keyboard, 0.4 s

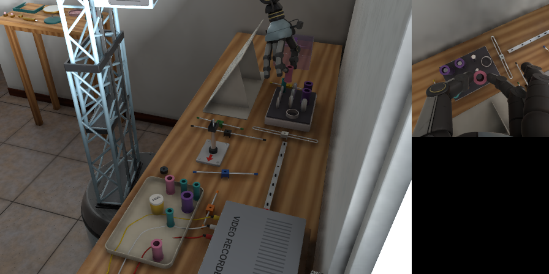R 318 713 1382, 29 88 -37, -74 -4 -67, 24, tips 0 -26 176, 30 95 176, 0 22 178, -30 98 175. Camera 937, 0 61 79, 100 0 0

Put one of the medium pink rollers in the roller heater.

> d42 f14 w67 q2 x14
